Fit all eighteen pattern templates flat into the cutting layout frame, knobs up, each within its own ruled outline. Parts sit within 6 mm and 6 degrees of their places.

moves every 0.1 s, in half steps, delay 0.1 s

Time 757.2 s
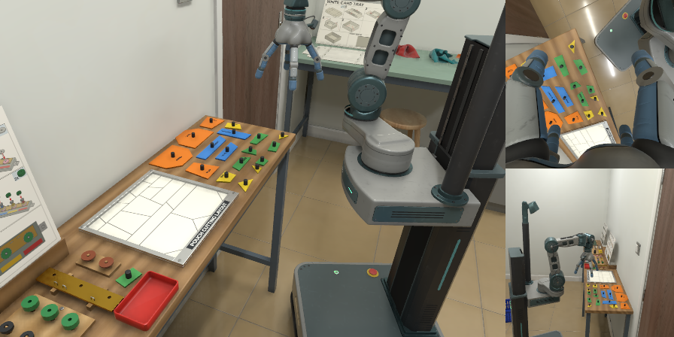C532 R529599537500600500500500400161t500407658i593500658m500593658r407500658e599542533

hold
B497500505
B489500518
B479499535
R504498497 B469499551
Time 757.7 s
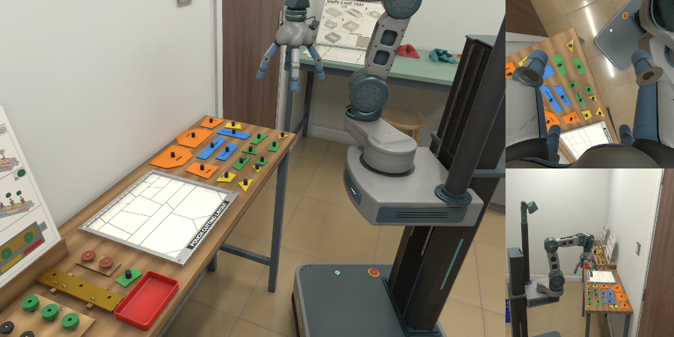C532 R531599532500600500505500400161t500407658i593500658m500593658r407500658e601542532

B462498560
B459498566
B459497566
B462498561
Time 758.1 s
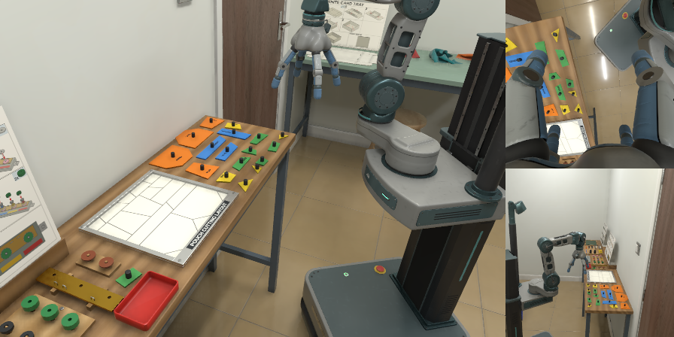C532 R543599517500600500524500403161t500407658i593500658m500593658r407500658e611542530

B468498551
B476499537
B486499521
B498500508
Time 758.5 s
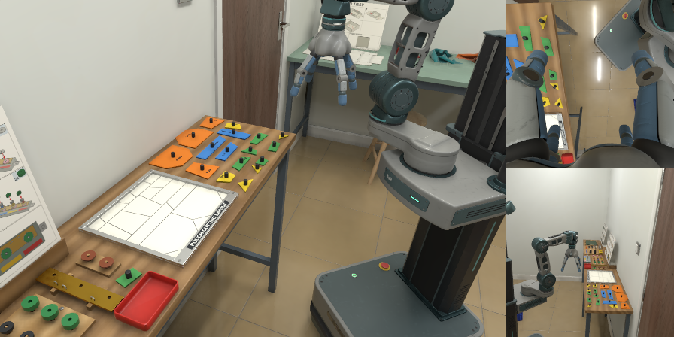C532 R552598509500600500536500407161t500407658i593500658m500593658r407500658e618542530

R496502501 B509500512
R496502501 B520500528
R498502498 B530501547
B539502560
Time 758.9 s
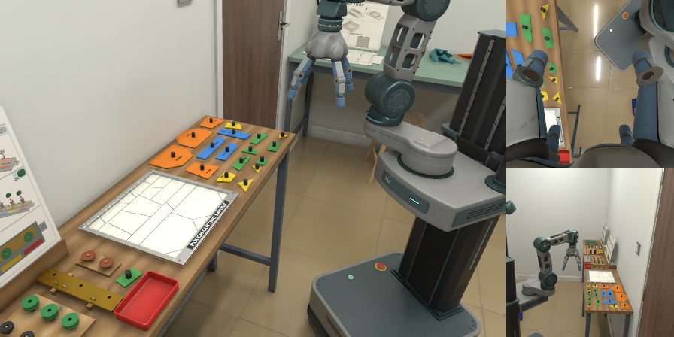C532 R544599500500600500543500410161t500407658i593500658m500593658r407500658e609542525

R497500496 B544503568
B547503570
B547503569
B544503565
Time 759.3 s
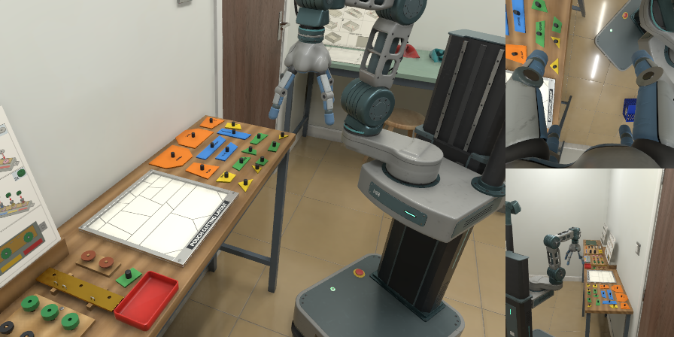C532 R529599469500600500560500420161t500407658i593500658m500593658r407500658e587542508

B539502558
B531501545
B521501530
B510500515
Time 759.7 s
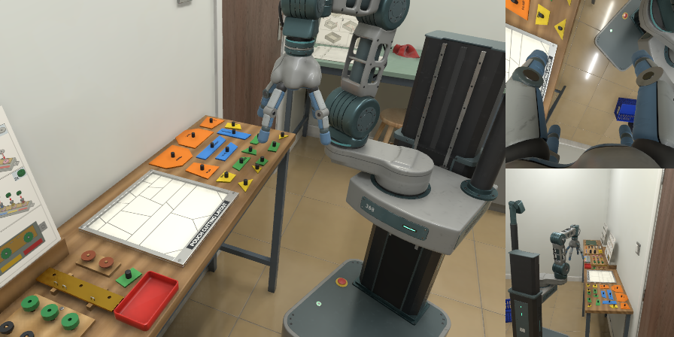C532 R522599446500600500571500430161t500407658i593500658m500593658r407500658e574542493

R503498504 B503500500
B502500489
B504500479
R498502498 B507500470
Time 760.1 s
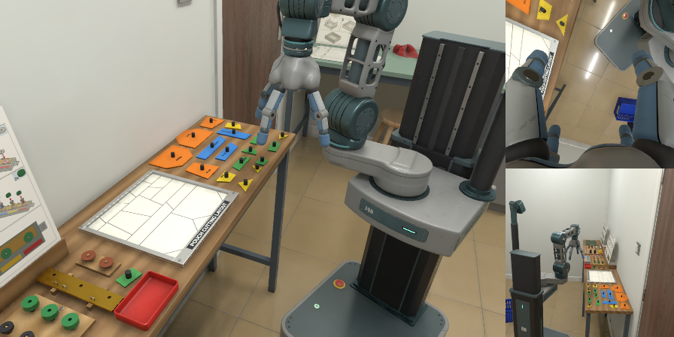C532 R520598448500600500570500428161t500407658i593500658m500593658r407500658e573542493

B509500462
B511500454
R500500502 B513500447
B514500440
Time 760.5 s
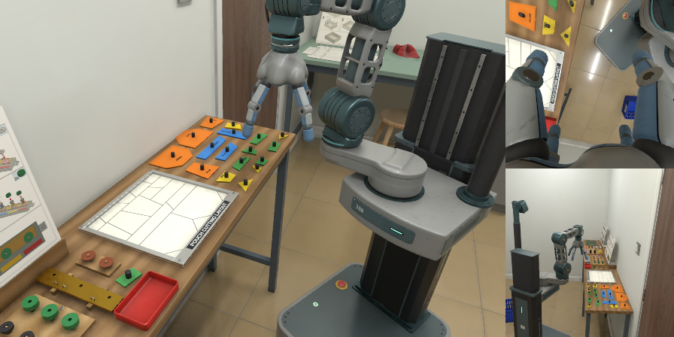C532 R513599459500600500558500418161t500407658i593500658m500593658r407500658e572542495

B516499434
B517499428
B518499425
B519499422
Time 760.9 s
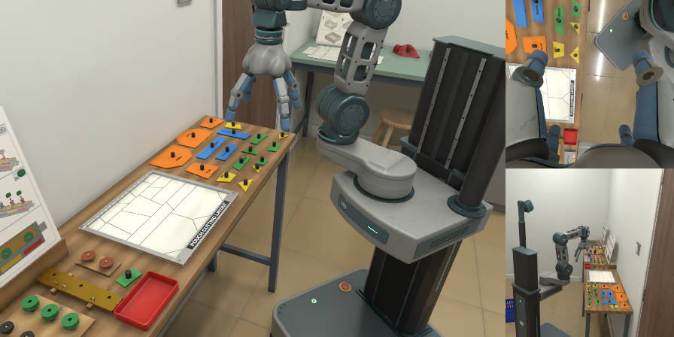C532 R506599473500600500542500409161t500407658i593500658m500593658r407500658e571542498

R500500502 B519499419
B519499417
B520499417
B520499418
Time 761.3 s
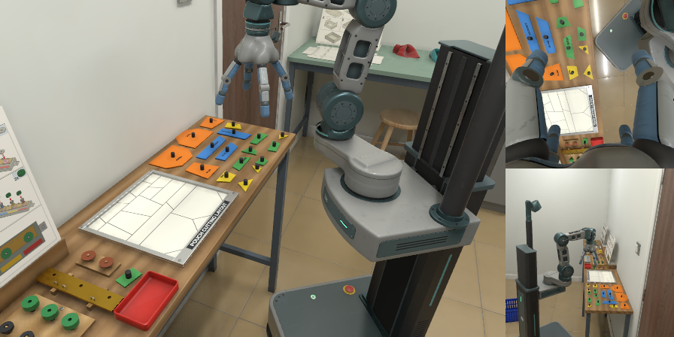C532 R502599494500600500518500402161t500407658i593500658m500593658r407500658e571542502

B519499419
B518499422
B517499427
B516499432
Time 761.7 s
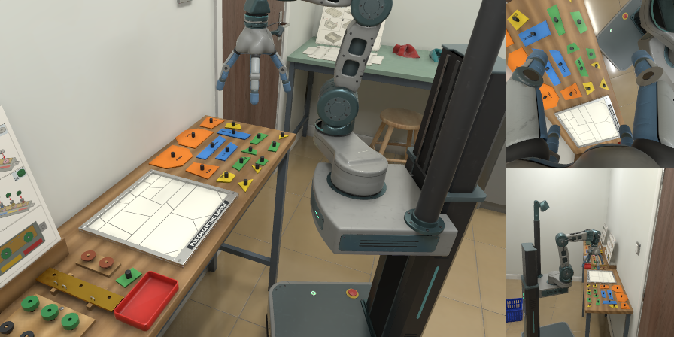C532 R502599514500600500495500400161t500407658i593500658m500593658r407500658e571542506

B515499438
B514499445
B512499453
R498500498 B509499462
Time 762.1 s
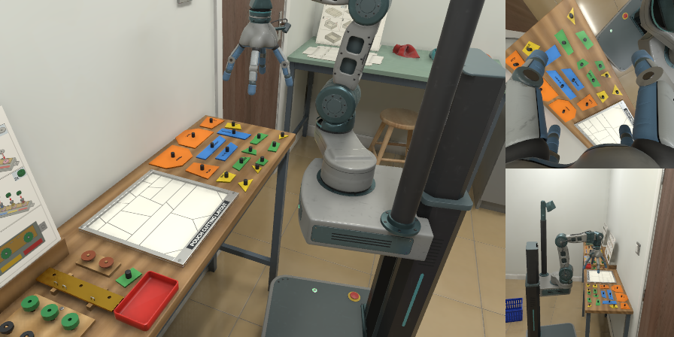C532 R506599529500600500477500403161t500407658i593500658m500593658r407500658e572542508

B507499471
B505500480
B503500488
R500498498
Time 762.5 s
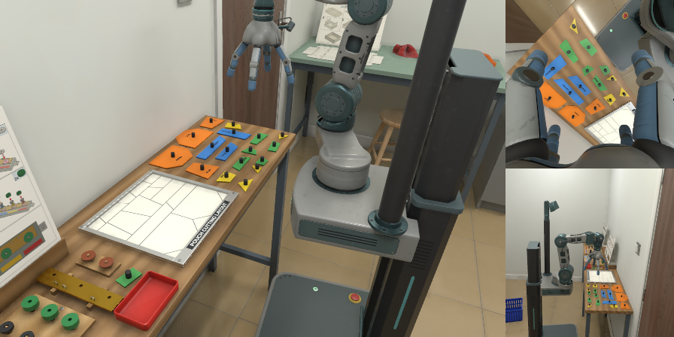C532 R507599533500600500472500404161t500407658i593500658m500593658r407500658e572542509

hold
hold
hold
R500502502500504500500t500503500i497500500m500497500r503500500
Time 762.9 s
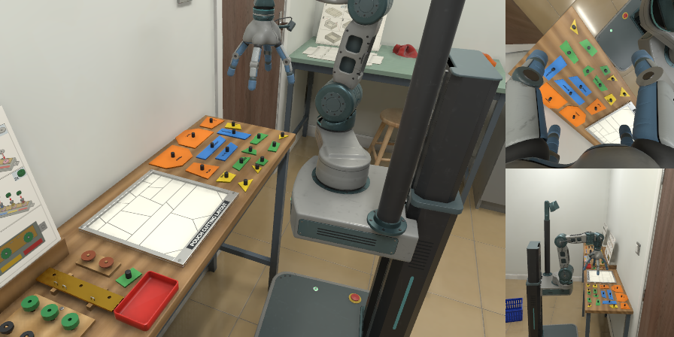C532 R507599533500600500472500404161t500407658i593500658m500593658r407500658e572542509

R503506506500510500500t500512500i488500500m500488500r512500500e497506480
R508518511500524500500e493518450
R512528515500540500500t500511500i489500500m500489500r511500500e484526429
R519538520500556500500t500511499i490500499m500490499r510500499e485524437
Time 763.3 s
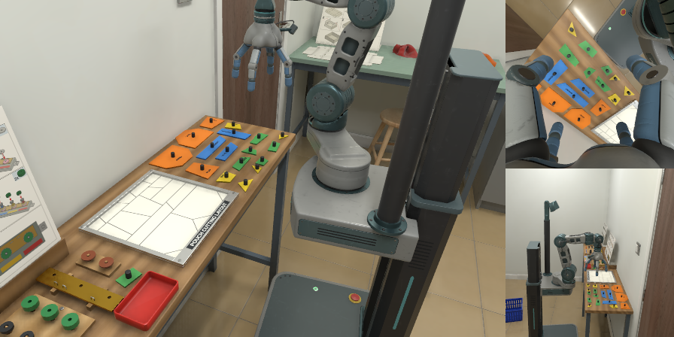C532 R508603535500600499456499410144t500419658i582500658m500582658r418500658e571545502

R526542525502568500500t500511500i489500500m500489500r511500500e490516457
R530546530502574498500t500511500i489500500m500489500r511500500e494508473
R527552533502576500500t500512500i489500500m500489500r511500500e492502483
R525556533500578500500t500512500i489500500m500489500r511500500
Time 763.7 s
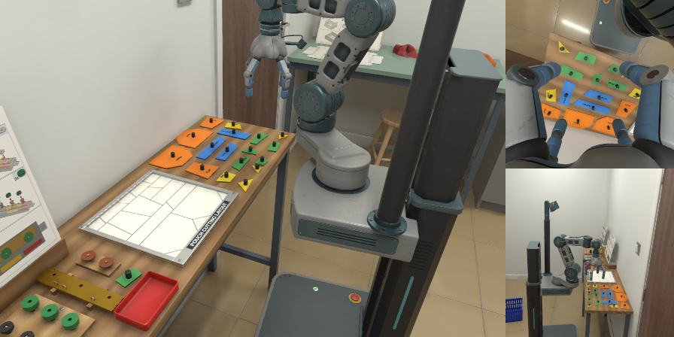C532 R514613541500600500418500443118t500433658i569500658m500569658r431500658e568547494

R526554531500576500500t500511500i489500500m500489500r511500500
R526554531502576500500t500512500i489500500m500489500r511500500
R524554531502576500500t500512500i489500500m500489500r511500500
R524552531500576500500t500512500i488500500m500488500r512500500
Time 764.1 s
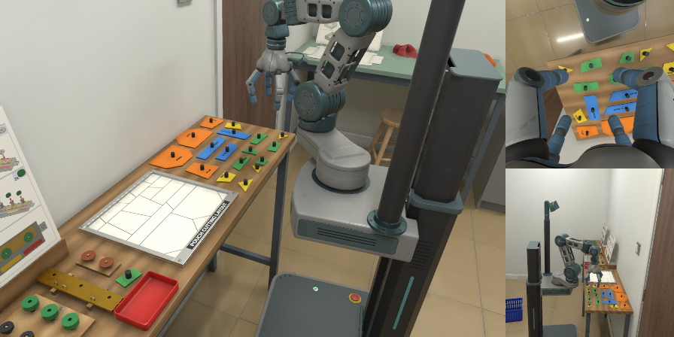C532 R519624548500600500400500496091t500447658i557500658m500557658r443500658e564546493

R524552531500574500500t500512500i488500500m500488500r512500500
R526554531502574500500t500512500i488500500m500488500r512500500
R526554531502574500500t500513500i487500500m500487500r513500500
R524552531502574500500t500513500i487500500m500487500r513500500
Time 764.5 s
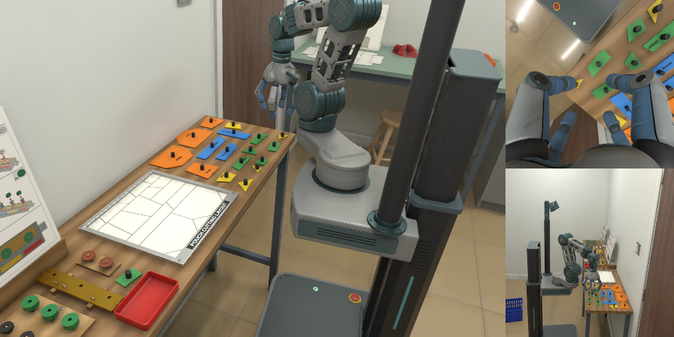C532 R525636554500600500413500549062t500462658i543500658m500543658r457500658e557544496

R524552531500574500500t500513500i487500500m500487500r513500500
R522546527500566500500t500513500i487500500m500487500r513500500
R519536522502554500500t500506500i487500500m500487500r513500500
R512524513502534500500t500505499i488500499m500488499r512500499
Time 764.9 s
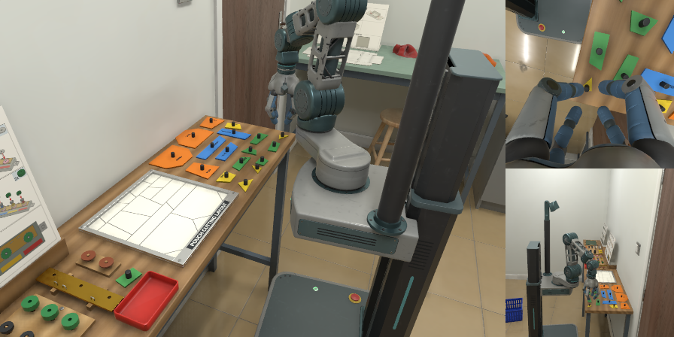C532 R529646560500600500445500584033t500477658i528500658m500528658r472500658e551542503

R505512507500518500500t500505498i493500497m500493497r507500497
Rt500502500i496500500m500496500r504500500
R500500502502502500500t500504498i493500497m500493497r507500497
Rt500508496i486500494m500486494r514500494
